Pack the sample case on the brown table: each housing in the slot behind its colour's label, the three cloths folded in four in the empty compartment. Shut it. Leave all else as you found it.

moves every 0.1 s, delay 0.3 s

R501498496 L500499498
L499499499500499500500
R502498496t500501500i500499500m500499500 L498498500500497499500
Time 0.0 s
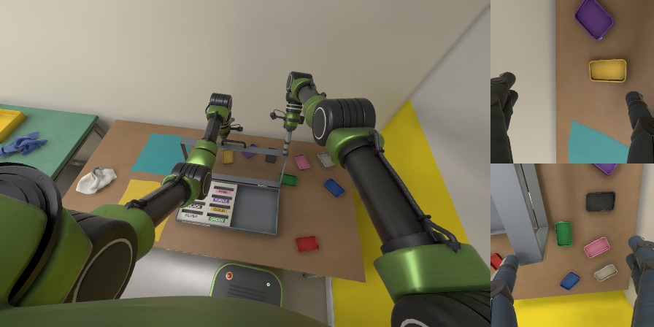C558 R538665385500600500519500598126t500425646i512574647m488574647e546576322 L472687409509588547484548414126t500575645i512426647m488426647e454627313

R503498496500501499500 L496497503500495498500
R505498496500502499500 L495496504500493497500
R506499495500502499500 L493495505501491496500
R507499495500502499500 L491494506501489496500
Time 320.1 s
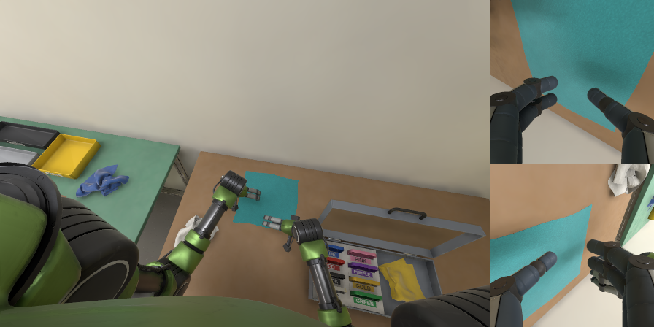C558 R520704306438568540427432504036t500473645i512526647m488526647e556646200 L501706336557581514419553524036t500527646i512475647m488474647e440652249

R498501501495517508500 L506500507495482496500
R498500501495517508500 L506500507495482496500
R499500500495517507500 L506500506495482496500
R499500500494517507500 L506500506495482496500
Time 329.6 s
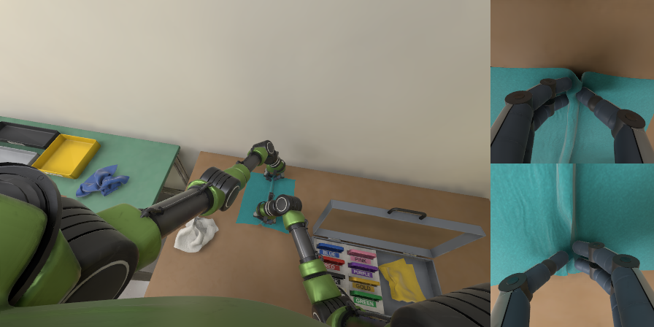C558 R516725315502600500598498479003t500488645i512508647m488508646e551652229 L529725369498600500598502478005t500513646i512492647m488490647e475626307

Rt500499500i500499499m500495500 Lt500493498i500504498m500506498
R500503498t500499500m500494500 Lt500483493i500511494m500515494
Rt500511495i500490496m500491496 Lt500474486i500518489m500522489
R500502498t500522488i500482491m500485491 Lt500474484i500519488m500522488
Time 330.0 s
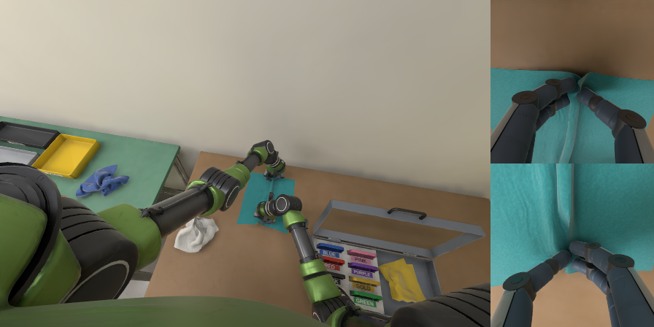C558 R516725315502600500598498479000t500490646i512506647m488506647e551652228 L529725369498600500598502478004t500514645i512497647m488491647e475627307

Rt500530482i500476487m500479487 L499501499t500475485
R500503498 Lt500476486m500519490
Rt500526484 L499502499
Ri500479488
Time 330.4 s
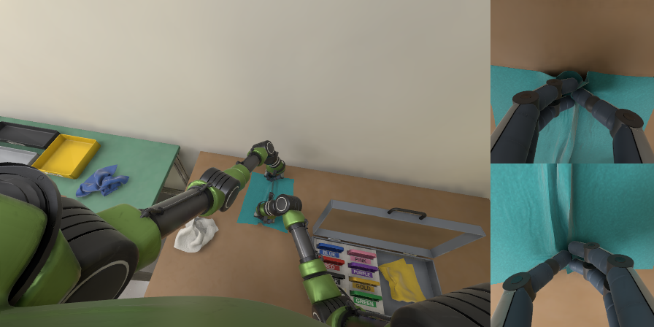C558 R516725315502600500598498479000t500492644i512503646m488502646e551652228 L529725368498600500598502478000t500509643i512498645m488497645e474627307

L499501499
hold
hold
hold
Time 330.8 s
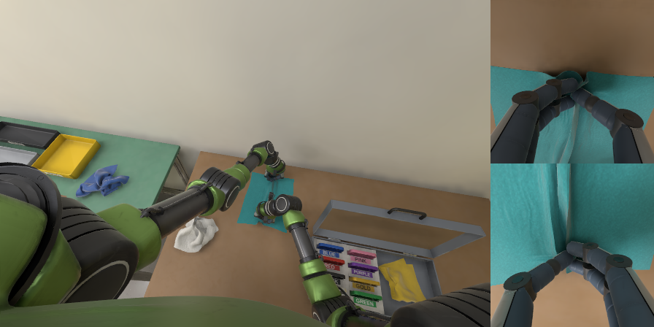C558 R517725315502600500598498479000t500492644i512503646m488502646e551652229 L529725368498600500598502478000t500509643i512498645m488497645e475626307

R500498497 L499497499
R500494497 L499493499
R500489497 L500488499
R500485497 L500483498
R500482496 L500480498
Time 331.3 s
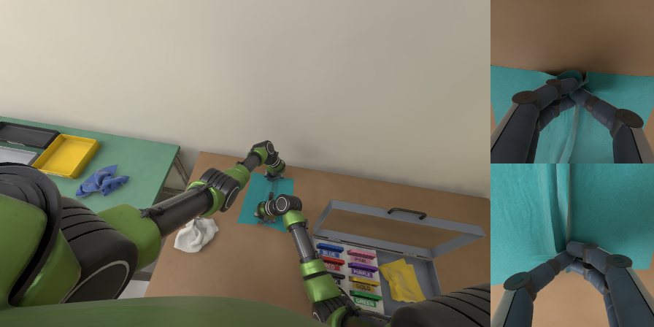C558 R517724315502600500598498479000t500493644i512502646m488502646e551652228 L529725368498600500598502478000t500509643i512498645m488498645e474627306

R500480496 L500479497
R501479497 L500478497
R501479497 L501478496
R502479497 L502477496
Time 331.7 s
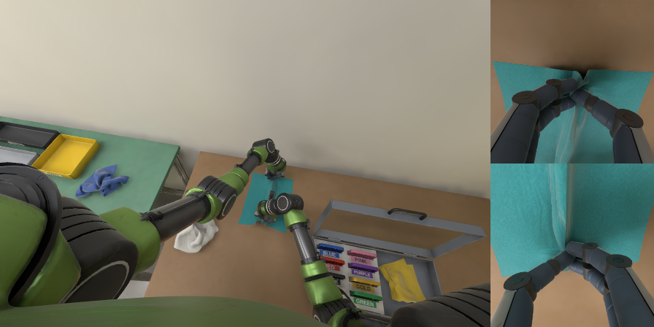C558 R517719314502600500598498479000t500493644i512502646m488502646e551652227 L529720367498600500598502478000t500509643i512498645m488498645e472631302

R502479495 L502478495
R504479493 L503478493
R506479491 L505478490
R508480488 L508479486
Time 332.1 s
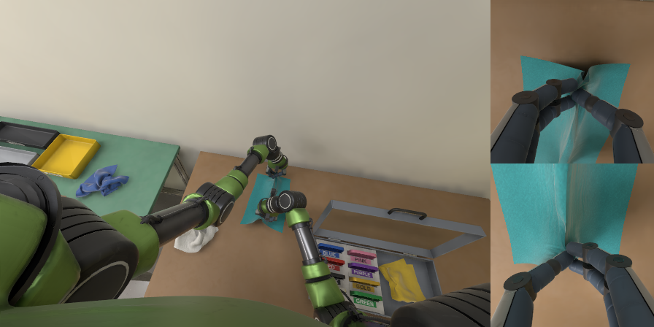C558 R517712313502600500598498479000t500493644i512502646m488502646e552652225 L529712366498600500598502478000t500509643i512498645m488498645e470634298

R510480484 L510479483
R512481481 L512481480
R513482479 L513481479
R514484477 L515483477
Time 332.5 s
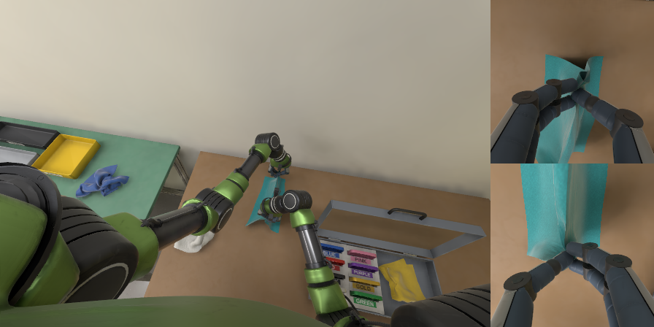C558 R520705310502600500598498479000t500493644i512502646m488502646e552651222 L532705363498600500598502478000t500509643i512498645m488498645e469637295

R515485476 L515484477
R515486476 L516486477
R515488476 L515487477
R514490477 L514489478
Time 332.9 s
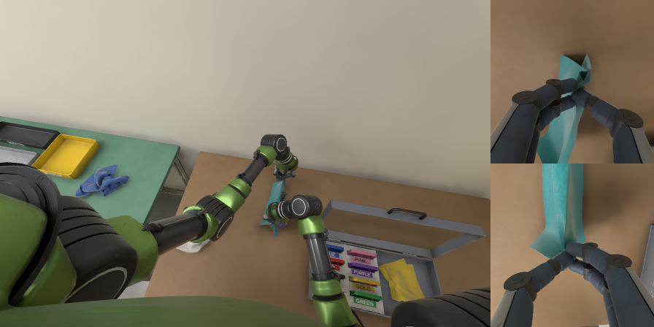C558 R525698302502600500598498479000t500493644i512502645m488502646e553650213 L537698355498600500598502478000t500509643i512498645m488498645e470640289

R513491478 L513490479
R512492480 L512492481
R510494483 L510493484
R506496489 L506496490
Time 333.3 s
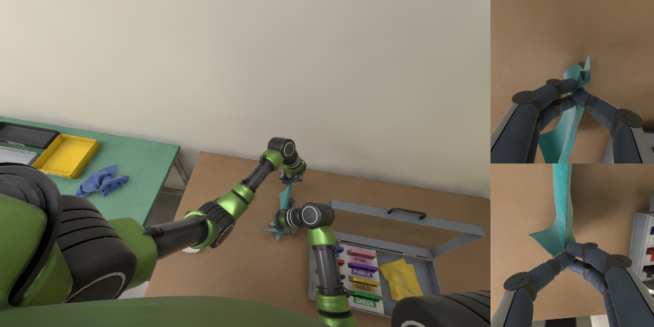C558 R530694295502600500598498479000t500493644i512502646m488502646e552649207 L542694348498600500598502478000t500509643i512498645m488498645e470641286

L502498495
hold
hold
hold
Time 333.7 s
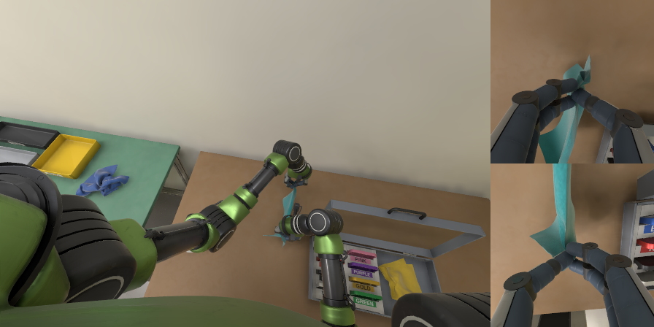C558 R534692290502600500598498479000t500493644i512502646m488502646e551647201 L545692343498600500598502478000t500509643i512498645m488498645e471641284

hold
hold
hold
hold
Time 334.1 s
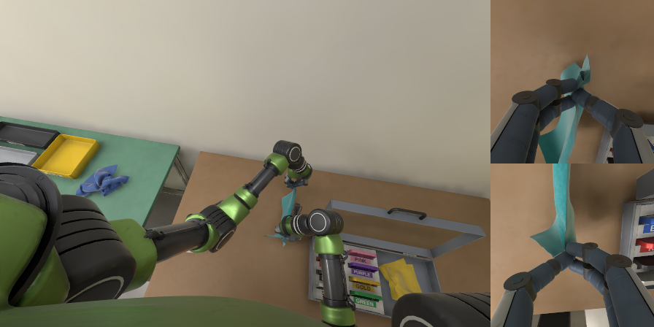C558 R534692290502600500598498479000t500493644i512502646m488502646e551647201 L546692343498600500598502478000t500509643i512498645m488498645e471641283

hold
hold
hold
hold
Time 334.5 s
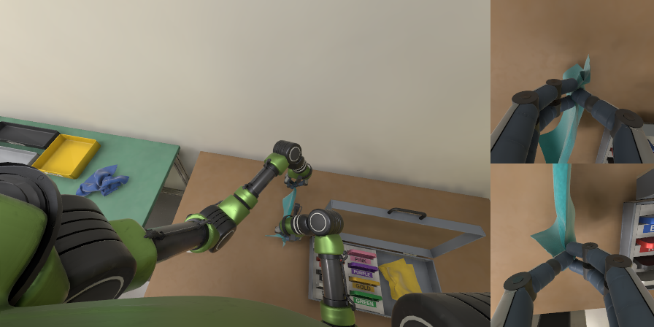C558 R534692290502600500598498479000t500493644i512502646m488502646e551647201 L546692343498600500598502478000t500509643i512498645m488498645e471641283

hold
hold
hold
hold
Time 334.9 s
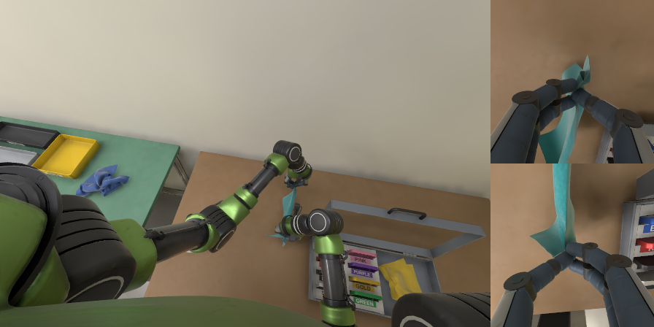C558 R534692290502600500598498479000t500493644i512502646m488502646e551647201 L546692343498600500598502478000t500509643i512498645m488498645e471641283

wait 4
R498500499501497499500
R498500499501494499500 L498499500500500499500
R497500499502490498500 L497499500500500498500
R497500499503488498500 L496500500500500497500
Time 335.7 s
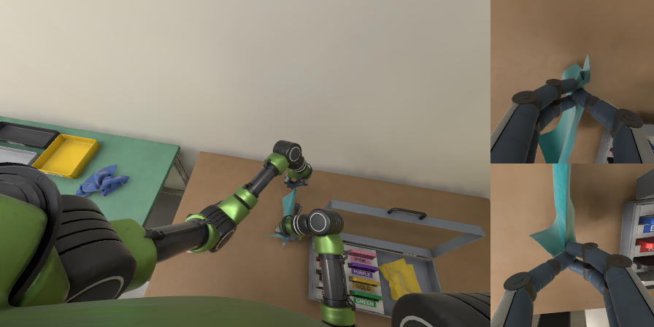C558 R534692290502600500598498479000t500493644i512502646m488502646e551647201 L546692343498600500598502478000t500509643i512498645m488498645e471641283

R496500499504485498500 L496500500499500496500
R496500499504484498500 L496500500499500496500
R496500499504483498500 L496500500499500496500
R496500499504482497500 L496500500499500496500
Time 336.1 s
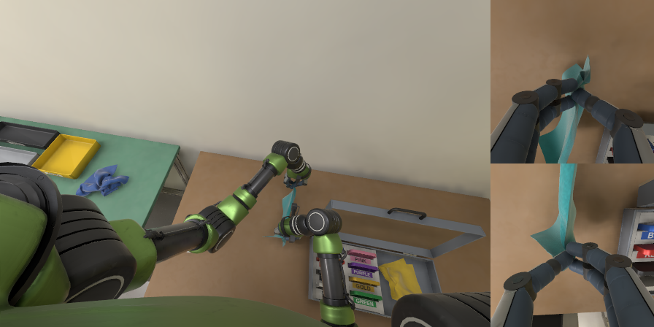C558 R533692290504600502599497489000t500493644i512502645m488502646e551647201 L545692343500600500598500478000t500509643i512498645m488498645e470642283

R496500499504482497500 L496500500499500496500
R496501499504482497500 L496500500499500496500
R497501499504484498500 L496500500500500496500
R497500498504485498500 L497500500500499496500
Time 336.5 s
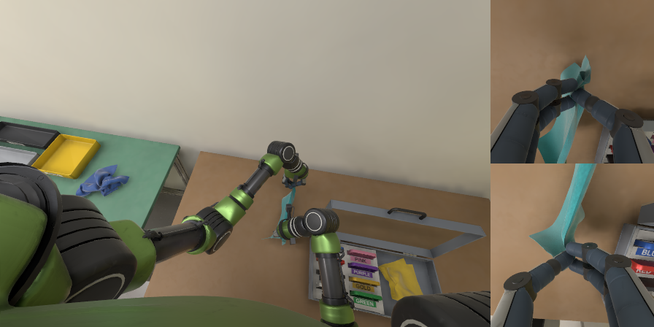C558 R532693290505599509599494509000t500493644i512501645m488502646e552647202 L544692343505600499597495478000t500509643i512498645m488498645e468643282

R497500498503488498500 L497499500
R497500498502490498500 L498499500499500498500
R498500498501493499500
L499500500500500499500
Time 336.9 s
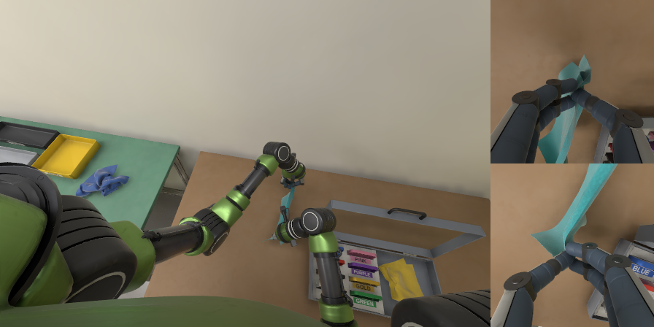C558 R531693291506599515595490528000t500493644i512501645m488502646e553647202 L543693343509600498597490478000t500509643i512498645m488498645e466644281

R499500498500499500500
hold
hold
hold
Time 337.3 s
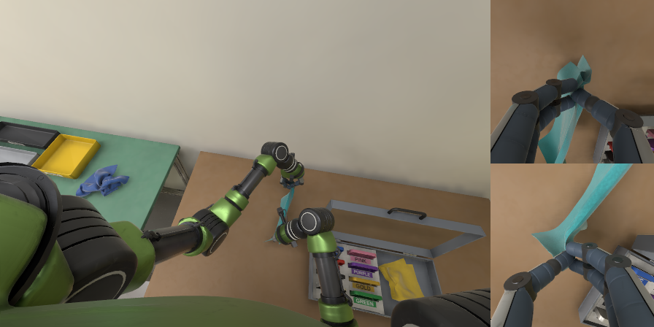C558 R531693291506598518592488537000t500493644i512501645m488502646e554647202 L542693343511599497597489478000t500509643i512498645m488498645e465644281

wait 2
R498501499 L499500500
R497504499 L497503500500500499500
R494507499 L494506501500500498500
R492509499 L492509501499500498500
R490511500 L490510502499500498500
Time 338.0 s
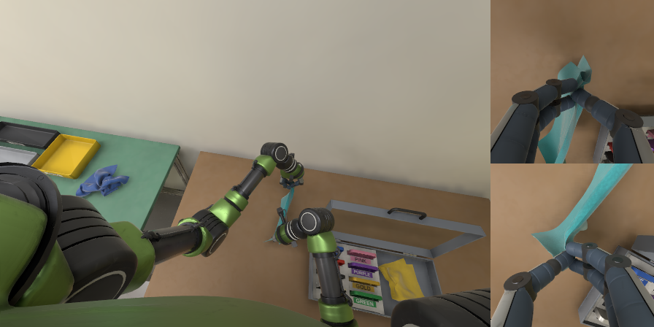C558 R531693291506598518592488537000t500493644i512501645m488502646e554647203 L542693343511599497597488479000t500509643i512498645m488498645e465644281

R489512501500501499500 L489511502500500497500
R488512502499501498500 L488511502500500497500
R487511502499502498500 L487511502500500497500
R486510502499502497500 L486511503499500497500
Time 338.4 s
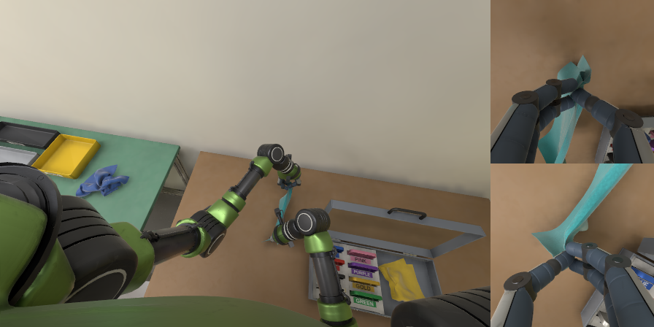C558 R528697291506598518592488537000t500493644i512501645m488502646e555648203 L540696343514599496597486478000t500509643i512498645m488498645e463645280

R485510502499502497500 L486511503499500497500
R485510502499502497500 L486510503499500496500
R485510502499502497500 L486510503
R485510502499502497500 L485510503500500497500
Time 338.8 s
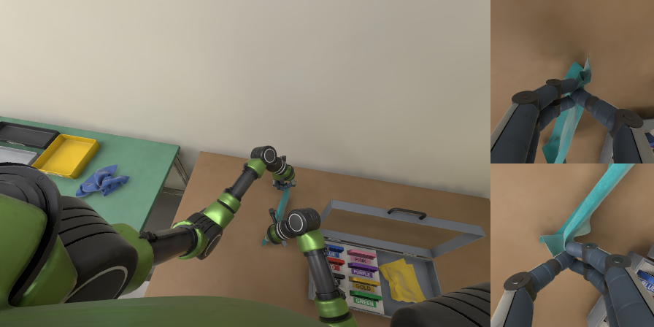C558 R524700292509598517592486536000t500493644i512501645m488502646e557648206 L536700344517598496596482478000t500508643i512498645m488498645e461646279

R485509502498502497500 L485510503500500497500
R485510502498502497500 L486510503499500496500
R485509503499503497500 L486510503
R485510502499503497500 L486510503499499497500
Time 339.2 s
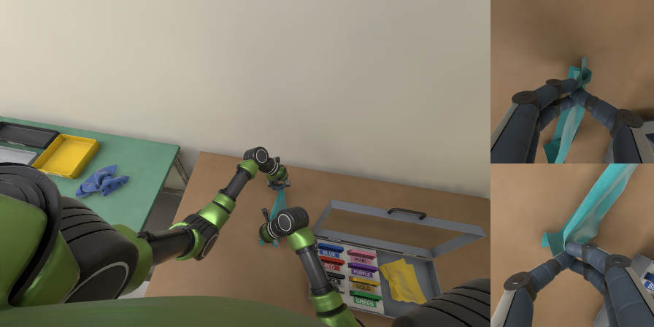C558 R520704293513598515592482534000t500493644i512501645m488502646e558649210 L531704345521598495595479478000t500508643i512498645m488498645e458647278

R485509502499503497500 L486510503499499497500
R485510502499502497500 L486509503499500497500
R485510502498502497500 L486509503500500497500
R485510502498505497500 L486510503500500497500
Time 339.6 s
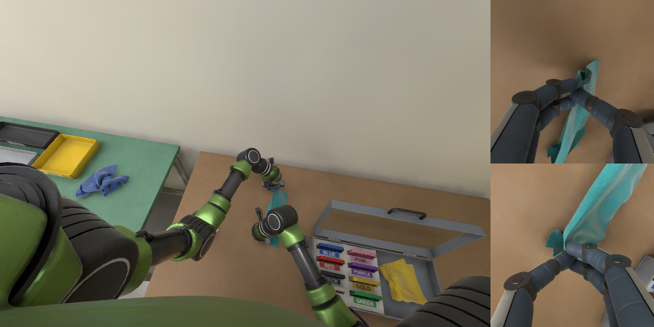C558 R515707295517598513592479532000t500493644i512501645m488502646e558650215 L526708347525597494594475479000t500508643i512498645m488498645e456647278

R485510502498509497500 L486510503500500497500
R485510502499511497500 L486510503499500497500
R486510502499512496500 L486510503499500497500
R486510503499513496500 L486509503499500497500
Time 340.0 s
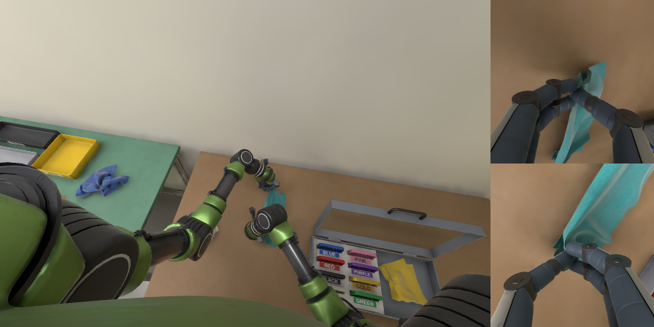C558 R510711296522597510593476529000t500493644i512501645m488502646e557651220 L521711348529596493593471479000t500508643i512498645m488498645e454647278

R486510503499513497500 L486509503499500497500
R486510502499513497500m500481489 L487509503500500497500
R486510502499512497500 L486510503500500497500
R486510502499512497500 L486510503500500497500
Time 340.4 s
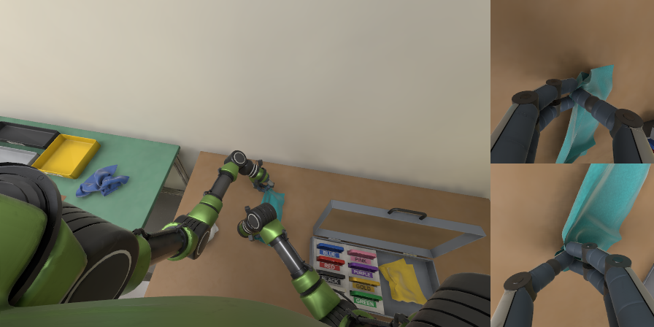C558 R505715297528596505595472517000t500493644i512501645m488501646e554652225 L517715349532594492592467480000t500508643i512498645m488498645e452647279

R486510502498512497500 L486510503499500497500
R488509502499511497500 L488509502499500497500
R490508502499510497500 L490507502
R492506501499508498500 L492505502500500498500
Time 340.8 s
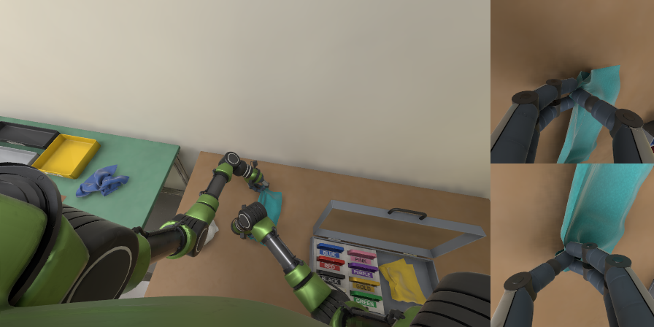C558 R500719298532595499595468502000t500493644i512501645m488501646e551652230 L512719350536593492591463480000t500508643i512498645m488498645e451647280

R494504500499505499500 L495503501
R497502499500503499500 L497502500
hold
R500500499
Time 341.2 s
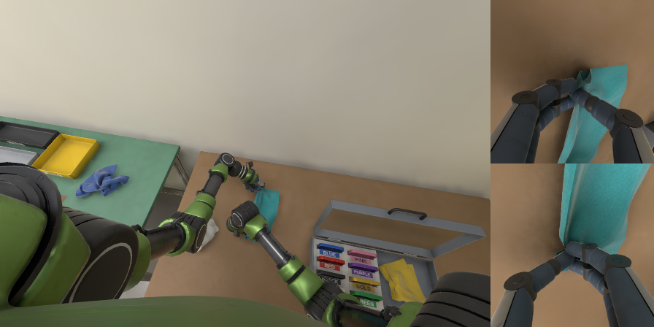C558 R497722298535593493593465491000t500493644i512501645m488501646e548652234 L508722351539592491590460480000t500508643i512497645m488498645e450646282

hold
hold
Rt500522487i500483490m500484490 Lt500480488i500517490m500515491
Rt500509494i500497496m500497496 Lt500492495i500504496m500503496
Rt500493500i500512500m500512500 Lt500506501i500489500m500488500
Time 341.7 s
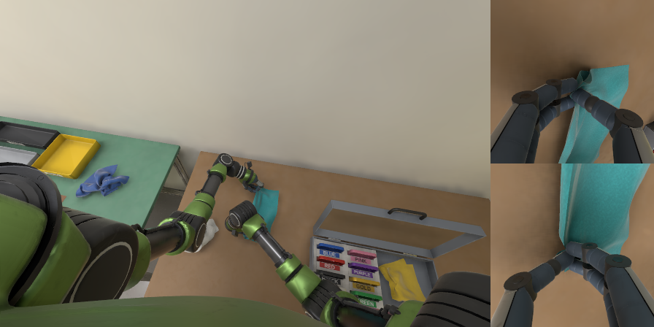C558 R496722299536593492592464489000t500493644i512501645m488501646e547652235 L507722351539591491589460480000t500508643i512497645m488498645e450646282

Rt500487502i500517501m500517501 Lt500512503i500484502m500484502
Rt500484503i500517502m500517502 Lt500514504i500483502m500484502
Rt500490502i500510501m500510501 Li500490501
Rt500497501i500504501m500504501 Lt500503500i500497500m500496500
Lm500500501
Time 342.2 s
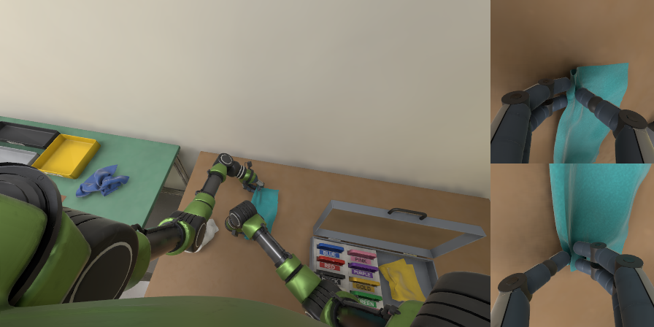C558 R496722299535593492593464489011t500485644i512513645m488513646e547652235 L507722351539591491589460480012t500515644i512487646m488486646e450646282

R499499499i500499500m500499500 L499499499t500499500m500501500
R497499500i500499500m500499500 L497498500
R495498500 L495498500
R492499501 L492499501
R490499502 L490499501
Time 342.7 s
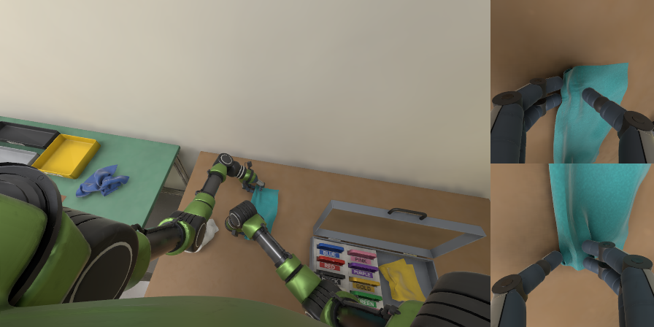C558 R496722299535593492593464489023t500479646i512520647m488520647e547652235 L507722351539591491589460480023t500521645i512481646m488480647e450646282

R488499502 L488499502
R487497502500500502500 L487497503500500502500
R487495502501500505500 L487495503501500504500
R489492502502500508500 L488491502502500507500
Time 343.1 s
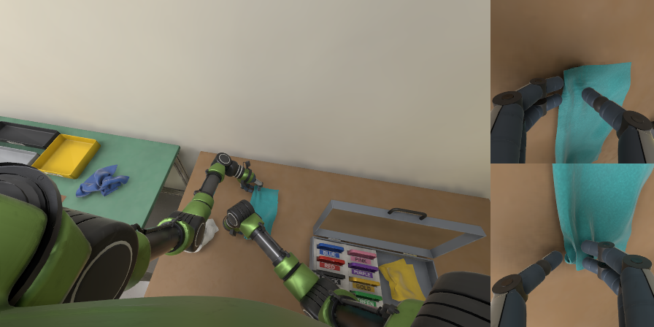C558 R493722299536593492592464488022t500480646i512519647m488519647e545651237 L504722352539591491589459480022t500520646i512481646m488481646e449646282

R491487501503500509500 L491486501502500509500
R496481500503500510500 L496480500503500511500
R500476499503500511500 L501476498503500511500
R505474498502500511500 L505474497503500511500
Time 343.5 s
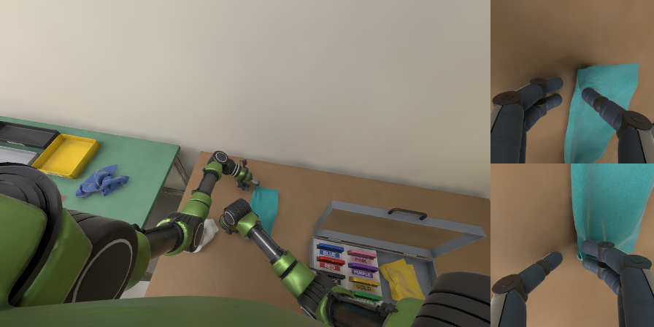C558 R489721300531595493594468488022t500480646i512519647m488519647e545651238 L500721353536593492591463480022t500520646i512481646m488481646e448647281

R508475497502500510500 L507475497502500510500
R507481497502500507500 L507481498501500507500
L504489499501500504500
R501496499
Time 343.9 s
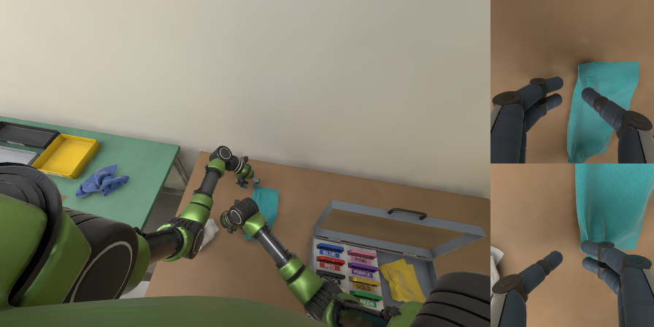C558 R488712301517598496598483487022t500480646i512519647m488519647e550652232 L499712353522598495595478479022t500520646i512481646m488481646e449648277

hold
hold
hold
hold
